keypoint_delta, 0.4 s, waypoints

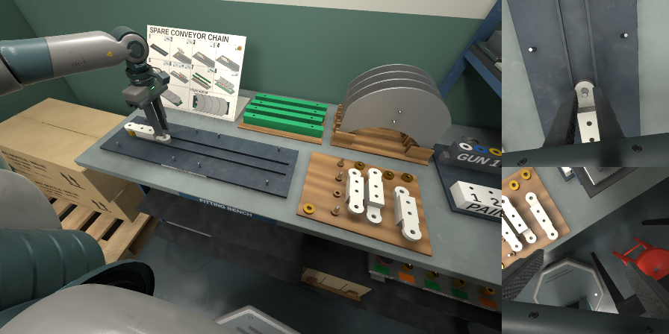R 413 199 128, 12 99 2, 52 -4 -85, 128. L -300 445 576, 0 100 0, -31 0 -95, 24. Base. Head 26 48. Camera 511, 0 74 67, 100 0 0

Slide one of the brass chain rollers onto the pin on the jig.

R501500500499500499499501499 L634446420493499481506499519 B500500500
